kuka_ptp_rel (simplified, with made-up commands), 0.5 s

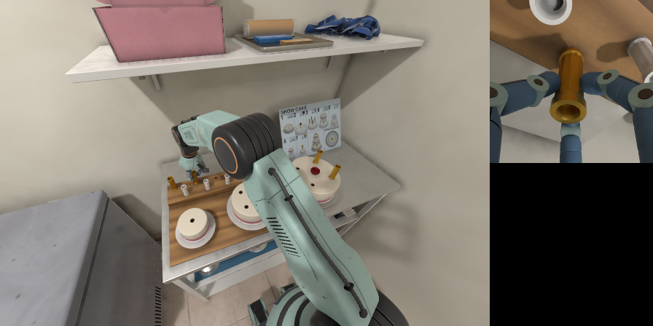R joints -20 42 71 0 51 -73, 603 228 101, 14 9 -99, -5 100 8, 18, tips 0 -19 146, 15 8 146, -14 7 146. Torso joints 280. Base. Head -21 45. Camera 48 181 683, 66 -25 -71, -36 -93 0

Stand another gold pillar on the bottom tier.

PTP_REL {A1 1.37, A2 -6.66, A3 1.20, A4 -0.47, A5 5.23, A6 4.03}
GRIP(2.9)
SET_thumb({thumb_x 0.0, thumb_y 1.3, thumb_z -0.7})
